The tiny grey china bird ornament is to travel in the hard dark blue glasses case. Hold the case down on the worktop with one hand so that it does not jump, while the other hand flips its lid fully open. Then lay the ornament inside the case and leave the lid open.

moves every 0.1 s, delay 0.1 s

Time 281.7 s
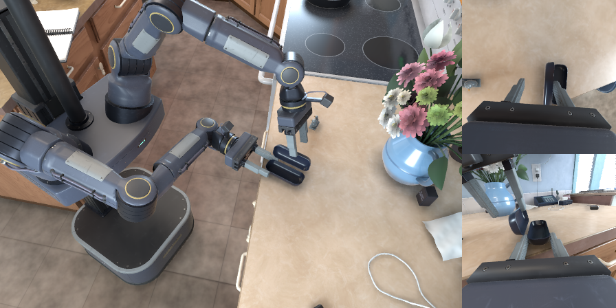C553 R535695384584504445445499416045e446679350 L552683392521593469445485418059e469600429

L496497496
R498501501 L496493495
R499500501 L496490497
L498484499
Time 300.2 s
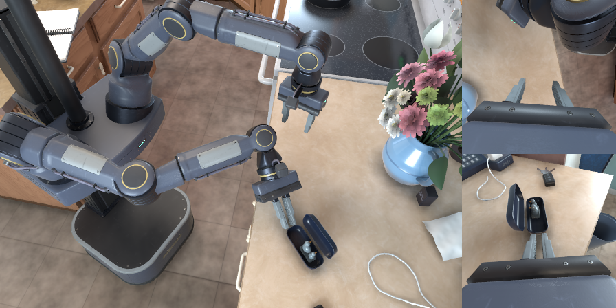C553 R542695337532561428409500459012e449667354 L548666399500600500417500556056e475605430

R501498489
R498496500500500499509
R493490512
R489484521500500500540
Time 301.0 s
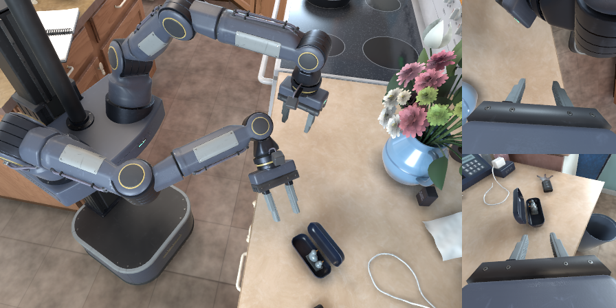C553 R538686343532561428409500459051e449664353 L548666399500600500417500556056e475605430

R494488508
hold
hold
hold
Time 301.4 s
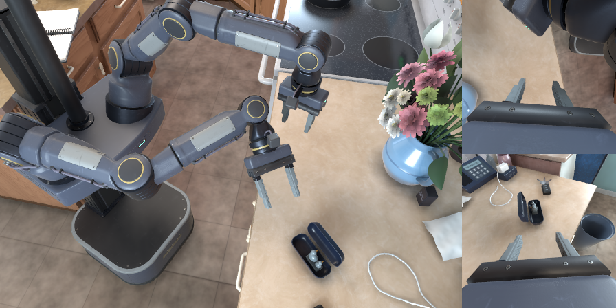C553 R536680348532561428409500459070e450661354 L548666399500600500417500556056e475605430

hold
hold
hold
hold
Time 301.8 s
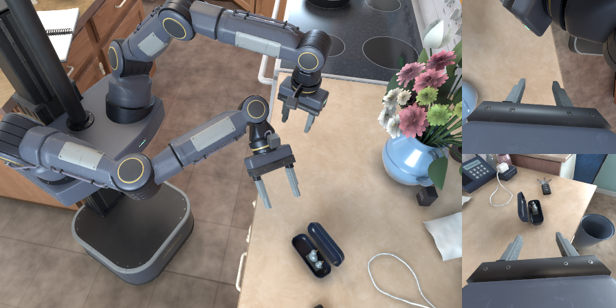C553 R536680348532561428409500459070e450661354 L548666399500600500417500556056e475605430

hold
hold
hold
hold
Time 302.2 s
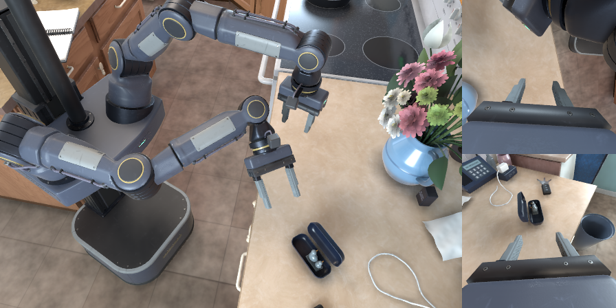C553 R536680348532561428409500459070e450661354 L548666399500600500417500556056e475605430

done
